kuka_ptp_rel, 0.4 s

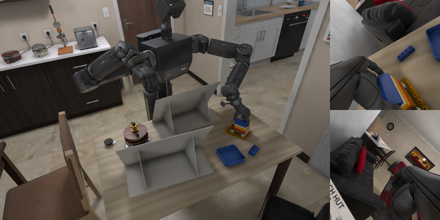R joints 116 95 -79 128 79 -73 36, 432 -369 449, 34 0 -94, 94 0 34, 13, tips 14 22 91, 14 57 92, 5 37 62, -8 34 55, -18 33 50. L joints 82 33 -109 104 38 -70 97, 540 106 93, 0 2 -100, -99 -16 0, 41, tips 12 -3 104, 13 -75 105, 5 -38 53, -9 -36 47, -18 -35 42. Torso joints 724. Base. Camera 989 -716 817, -67 47 -57, 61 78 -8

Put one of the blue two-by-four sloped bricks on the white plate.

R: PTP_REL {A1 0.03, A2 0.14, A3 0.03, A4 0.08, A5 0.07, A6 0.00, A7 -0.06}
R: GRIP(13.0)
L: PTP_REL {A1 0.05, A2 -0.08, A3 0.04, A4 0.00, A5 0.04, A6 -0.08, A7 0.00}
L: GRIP(51.0)
L: SET_thumb({thumb_x 0.0, thumb_y 11.9, thumb_z -0.2})
L: SET_index({index_x 0.0, index_y -12.4, index_z -0.2})
L: SET_middle({middle_x 0.0, middle_y 0.5, middle_z 3.0})
L: SET_ring({ring_x 0.1, ring_y 1.2, ring_z 1.3})
L: SET_little({little_x 0.2, little_y 1.0, little_z 1.5})
